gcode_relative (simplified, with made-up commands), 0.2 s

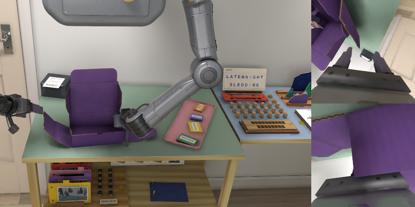R 218 -103 52, 84 5 -54, -5 100 0, 2. L 199 248 123, 63 -48 -61, 32 88 -36, 64. Base. Camera -1019 105 870, 83 -23 -50, -22 -97 8

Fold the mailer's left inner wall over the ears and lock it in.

T1 G91 G1 X0.4 Y0.0 Z-0.4 A0.0 B0.0 C0.0 S4.7
T2 G91 G1 X-0.8 Y13.8 Z-18.5 A-2.8 B-0.3 C-2.7 S64.4
